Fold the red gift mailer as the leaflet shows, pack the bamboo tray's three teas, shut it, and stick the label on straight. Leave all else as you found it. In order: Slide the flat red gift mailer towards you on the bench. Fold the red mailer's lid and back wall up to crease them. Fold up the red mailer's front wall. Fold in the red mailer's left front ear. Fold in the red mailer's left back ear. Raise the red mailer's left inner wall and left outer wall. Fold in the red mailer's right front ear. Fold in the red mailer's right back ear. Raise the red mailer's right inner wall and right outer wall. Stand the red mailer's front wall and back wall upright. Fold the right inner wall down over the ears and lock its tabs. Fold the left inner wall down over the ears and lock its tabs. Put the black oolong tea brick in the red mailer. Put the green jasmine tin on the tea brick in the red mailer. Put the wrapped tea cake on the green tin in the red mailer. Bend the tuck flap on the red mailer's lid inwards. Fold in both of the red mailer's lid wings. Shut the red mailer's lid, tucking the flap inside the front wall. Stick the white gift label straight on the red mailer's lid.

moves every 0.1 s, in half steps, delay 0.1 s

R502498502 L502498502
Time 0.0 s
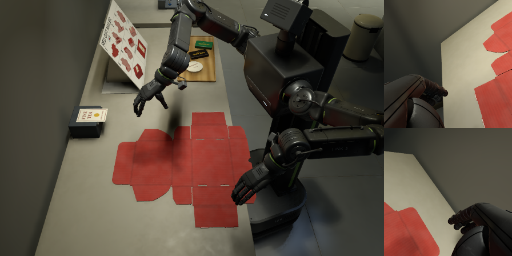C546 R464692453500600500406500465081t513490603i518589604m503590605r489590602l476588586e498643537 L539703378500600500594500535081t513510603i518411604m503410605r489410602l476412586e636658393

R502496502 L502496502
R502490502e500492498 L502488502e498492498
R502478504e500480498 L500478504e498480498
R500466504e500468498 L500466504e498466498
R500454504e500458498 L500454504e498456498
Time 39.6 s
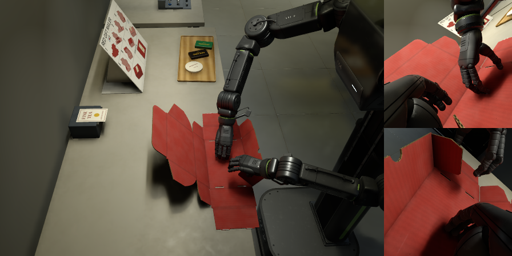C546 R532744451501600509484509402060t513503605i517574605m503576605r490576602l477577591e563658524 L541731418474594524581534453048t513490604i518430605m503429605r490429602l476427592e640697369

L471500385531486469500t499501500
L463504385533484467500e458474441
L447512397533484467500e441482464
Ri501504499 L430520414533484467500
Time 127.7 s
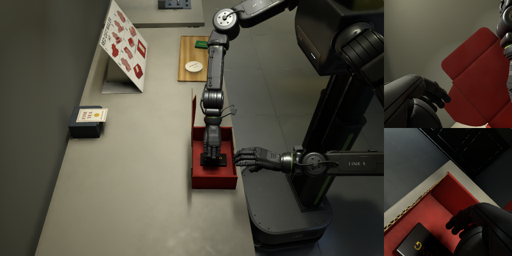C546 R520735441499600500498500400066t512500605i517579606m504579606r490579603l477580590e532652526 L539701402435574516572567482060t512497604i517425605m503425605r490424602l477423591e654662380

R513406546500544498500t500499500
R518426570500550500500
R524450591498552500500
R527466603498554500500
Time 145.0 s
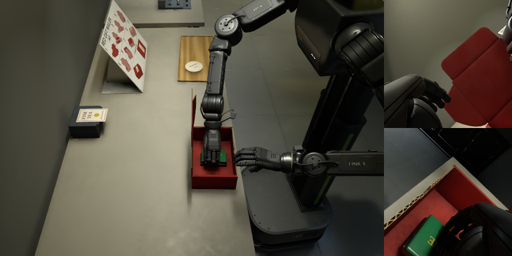C546 R520741441500600500498500400068t513498605i518579606m504579605r490579603l477578590e534657525 L539701402435574516572567482060t512497604i517425605m503425605r490424602l477423591e654662380

hold
R500476504
R500452504500498500500
R500422504e472440517
R502404508500502500500t500496500i500504500m500504500r500504500l499503499e469430525
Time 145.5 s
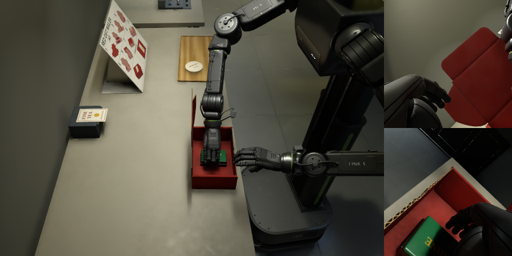C546 R520738441500600500498500400068t512499605i518579606m504579605r490580603l477581590e533656526 L539701402435574516572567482060t512497604i517425605m503425605r490424602l477423591e654662380

R509394530500514500500t500491499i500509499m500510500r500509500l499507496e470434557
R516398558500528500500i500509499r500509499e476448589
R525418595500540500500e489474622
R531444623498546500500
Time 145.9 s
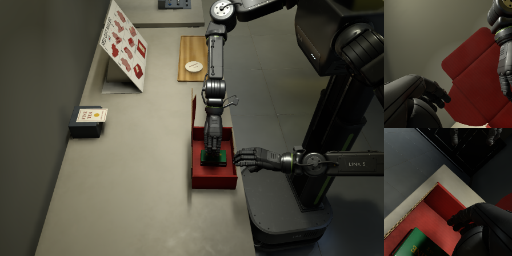C546 R521723444500600501493501400081t512491604i518588605m504588606r489588603l477584588e528646534 L539701402435574516572567482060t512497604i517425605m503425605r490424602l477423591e654663380

R536464641498550500500t500499500r500501500
R538476647498550500500
R534482651498550500500
R528488653500550500500
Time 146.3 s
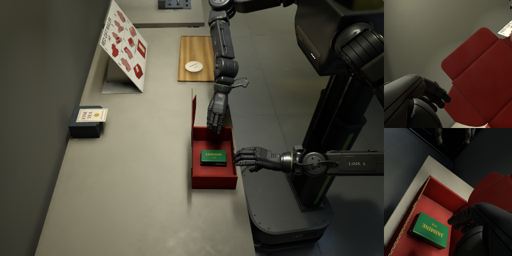C546 R525716461500600500471500404081t512490603i518588605m504589605r489590602l477585587e531647557 L539701402435574516572567482060t512497604i517425605m503425605r490424602l477423591e654662380

R514492656500548500500e574502640
R498496656500548500500e578488630
R484498654500548500500e581478620
R472502655502550500500e585474610
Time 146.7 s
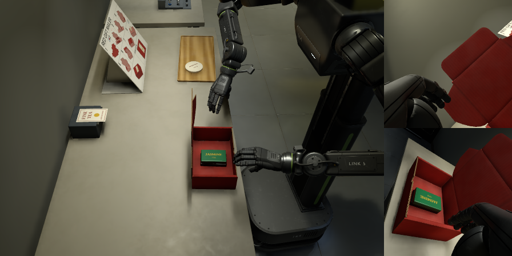C546 R528714488499600499444498417081t512490603i518588605m504589605r489590602l477585587e542648580 L539701402435574516572567482060t512497604i517425605m503425605r490424602l477423591e654662380

R468502653502550500500e587470598
R464502653502548500500e586464588
R464502651500548500500e586462578
R464502651500548500500e584460568
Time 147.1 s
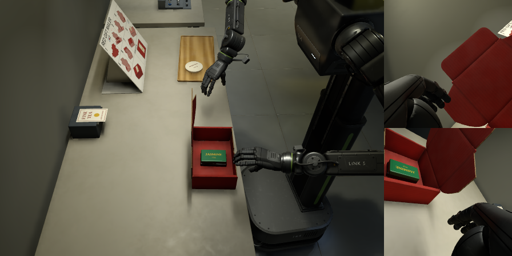C546 R523714512499600499424499435081t512490603i518588605m504589605r489590602l477585587e555644597 L539701402435574516572567482060t512497604i517425605m503425605r490424602l477423591e654662380

R462500651500548500500
R462500651500548500500
R462500649502548500500
R464500651502550502500
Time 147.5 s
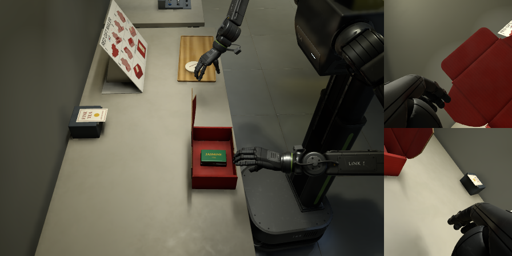C546 R517714535499600499410498457081t512490603i518588605m504589605r489590602l477585587e568638607 L539701402435574516572567482060t512497604i517425605m503425605r490424602l477423591e653663380

R464500649502550502500
R464500649500548502500
R464500649500548502500
R462500649500548502500
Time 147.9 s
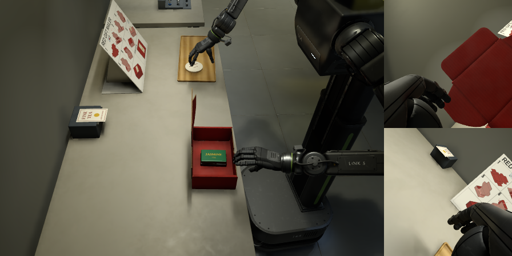C546 R511714559498600499402498482081t512490603i518588605m504589605r489590602l477585587e578633612 L539701402435574516572567482060t512497604i517425605m503425605r490424602l477423591e653663380

R462500649502548500500
R464500643502546500500
R475498605502534500500
hold
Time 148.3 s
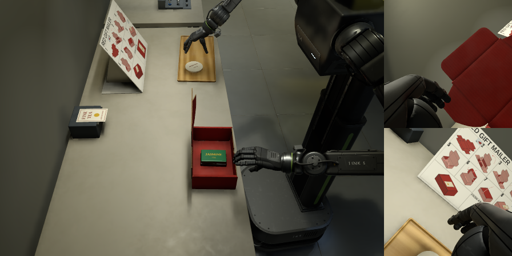C546 R505715582498600500400498508081t512490603i518588605m504589605r489590602l477585587e583630613 L539701402435574516572567482060t512497604i517425605m503425605r490424602l477423591e653663380

hold
R500498506
hold
hold
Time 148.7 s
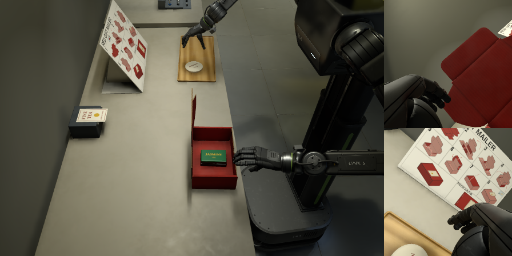C546 R503714590498600500401498516081t512490603i518588605m504589605r489590602l477585587e583630613 L539701402435574516572567482060t512497604i517425605m503425605r490424602l477423591e653663380

hold
hold
R502498498
R502498496
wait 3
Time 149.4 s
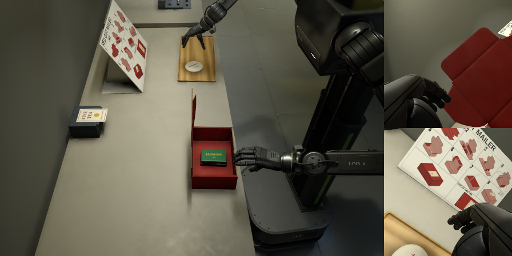C546 R503714589498600501401498516081t512490603i518588605m504589605r489590602l477585587e583630613 L539701402435574516572567482060t512497604i517425605m503425605r490424602l477423591e653663380

hold
Rt500499500i500502499m500501500
Rt500494498i500508496m500504498r500501499l499503498
Rt500487493i500515492m500511494r500507496l499505497
Rt499483489i500520487m500516490r500511493l498513491
Rt499485488i500517487m500516488r500518488l498515488
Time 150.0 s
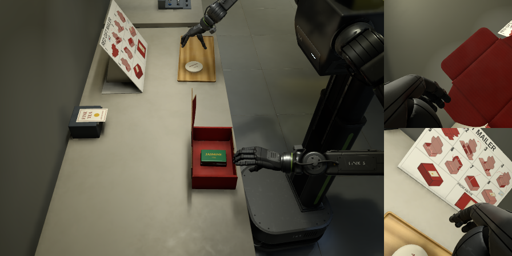C546 R503714589498600501401498516081t512480599i518596601m503597602r489594600l477587586e583630613 L539701402435574516572567482060t512497604i517425605m503425605r490424602l477423591e653663380

Ri500509492m500511491l498515486
Ri500505495r500509493l499508491
Rt501499498i500502498
Rl499503496
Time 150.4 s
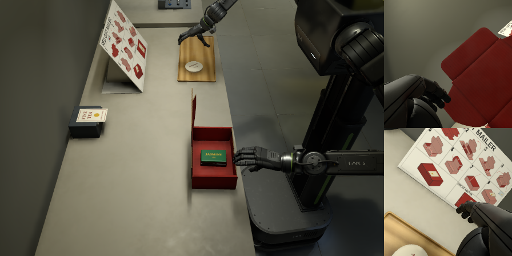C546 R503714589498600501401498516081t511469589i518610590m503610591r489610589l475603572e583630613 L539701402435574516572567482060t512497604i517425605m503425605r490424602l477423591e653663380

R502520500t501505505i500493506m500494505r500493505l502496505
R502556502t501510509i500488509m500488509r500488509l502492509
R502590502t500509508i500496503m500497502r500494504l501496505
R502610502t500504502i500499500m500500499r500496503l501497502e449546477
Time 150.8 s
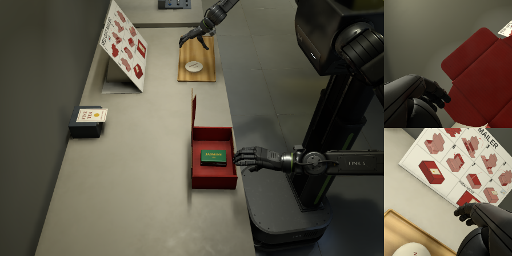C546 R503719589498600501401498516081t513475595i518602596m503603597r489603594l476599577e582631613 L539701402435574516572567482060t512497604i517425605m503425605r490424602l477423591e653663380

R502612502t500498498i500496503m500496503r500497502l500497502
R502602502t500501500i500496503m500496503
R504590502t500501500i500495503m500496503
R504578500t500502502i500498501m500498502r500499501l500500501
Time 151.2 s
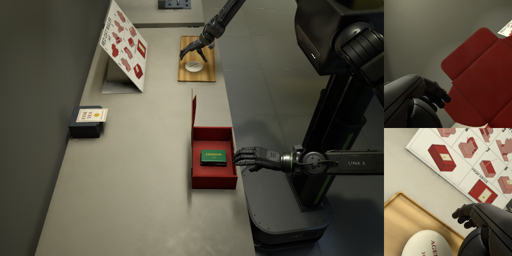C546 R502736590498600500401498516081t513478596i518599598m503600599r489599597l476596579e575638609 L538701402435574516572567482060t512497604i517425605m503425605r490424602l477423591e653662380

R504558500t500503502
R504536500t500503502i500497502m500498501
Rt500499500i500500501m500499500
R502504500t500502501i500499500m500499500
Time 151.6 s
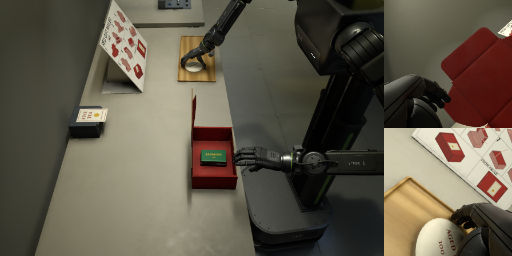C546 R503745590498600500401498516081t513481598i518597599m503599600r489599597l476596580e571645606 L539701402435574516572567482060t512497604i517425605m503425605r490424602l477423591e653662380

Rt500507503i500497501m500497501r500494504l500494505
Rt500504502i500494504m500496503r500495503l500496503
Rt500503502i500497502m500496503r500494503l500496503
Ri500495503m500496503r500494502l500494504
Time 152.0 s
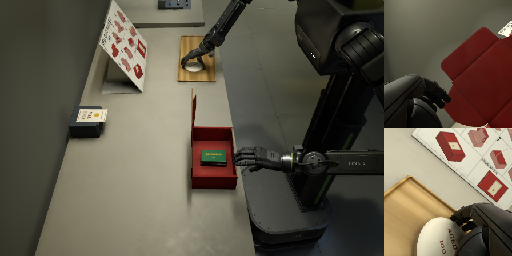C546 R503746590498600501401498516081t513484600i518594602m504596602r490594600l476591583e571645606 L539701402435574516572567482060t512497604i517425605m503425605r490424602l477423591e653662380

Rt500503502i500494503m500494503
Rt500506502m500493502r500496501
Rt500507503i500495502m500493502r500494500l500497502
Rt500502501i500501500m500493502l500496502
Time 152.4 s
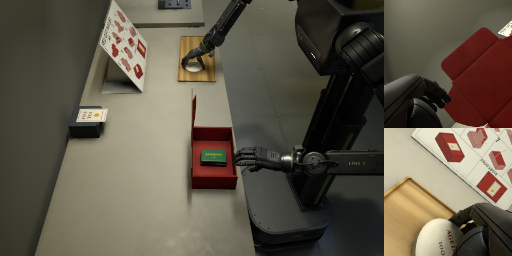C546 R503745590498600501401498516081t512486602i518589604m504594604r490588602l476586587e571645606 L539701402435574516572567482060t512497604i517425605m503425605r490424602l477423591e653662380

Rr500495500
Rm500494501r500494500l500497501
Rm500494501r500498500
Rl500503499
Rl500499501
Rl500497502
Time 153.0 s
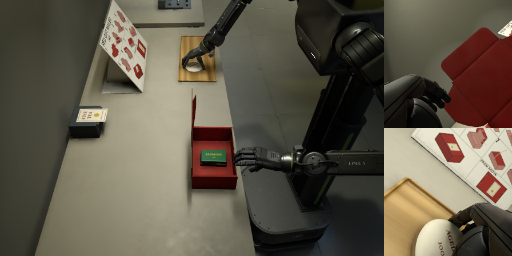C546 R503745590497600501401497516081t512485601i518589604m504591604r489583602l476582589e571645606 L539701402435574516572567482060t512497604i517425605m503425605r490424602l477423591e653662380

Rl501500500
Rt500504501i500499500m500501500r500502501l500501500
Rt500512504i500496501m500498500l500504498
Rt500519505i500493502m500496501
